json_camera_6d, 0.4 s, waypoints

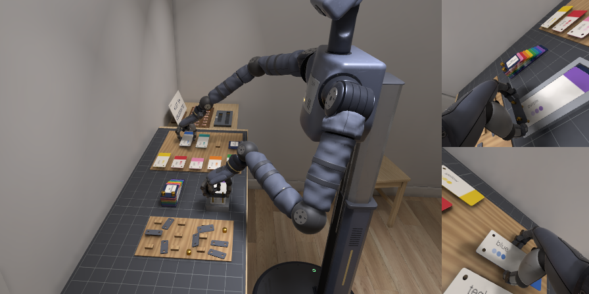R -179 -47 1723, -1 88 47, -100 -4 6, 55, tips 15 12 125, 24 82 126, 6 82 125, -10 41 60, -21 40 55. L -12 176 1220, 0 88 47, 100 4 -8, 55, tips 15 -12 125, 24 -82 126, 6 -82 125, -10 -41 60, -22 -40 54. Base. Camera 802, 0 -88 -47
{"right": {"position": [-0.179, -0.047, 1.723], "rotation": [-0.077, 0.468, -0.880, -0.997, -0.043, 0.064], "gripper": 0.055, "thumb": [0.015, 0.012, 0.125], "index": [0.024, 0.082, 0.126], "middle": [0.006, 0.082, 0.125], "ring": [-0.010, 0.041, 0.060], "little": [-0.021, 0.040, 0.055]}, "left": {"position": [-0.012, 0.176, 1.220], "rotation": [0.089, -0.465, 0.881, 0.996, 0.044, -0.077], "gripper": 0.055, "thumb": [0.015, -0.012, 0.125], "index": [0.024, -0.082, 0.126], "middle": [0.006, -0.082, 0.125], "ring": [-0.010, -0.041, 0.060], "little": [-0.022, -0.040, 0.054]}, "base": [0.000, 0.000, 0.000]}

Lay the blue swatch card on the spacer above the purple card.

{"right": {"position": [-0.178, -0.068, 1.712], "rotation": [-0.077, 0.468, -0.880, -0.997, -0.042, 0.064], "gripper": 0.040, "thumb": [0.015, 0.017, 0.124], "index": [0.024, 0.080, 0.126], "middle": [0.006, 0.079, 0.125], "ring": [-0.010, 0.041, 0.060], "little": [-0.021, 0.040, 0.055]}, "left": {"position": [-0.012, 0.194, 1.229], "rotation": [0.088, -0.465, 0.881, 0.996, 0.043, -0.077], "gripper": 0.040, "thumb": [0.015, -0.017, 0.125], "index": [0.024, -0.080, 0.126], "middle": [0.006, -0.080, 0.125], "ring": [-0.010, -0.041, 0.061], "little": [-0.021, -0.040, 0.054]}, "base": [0.000, 0.000, 0.000]}
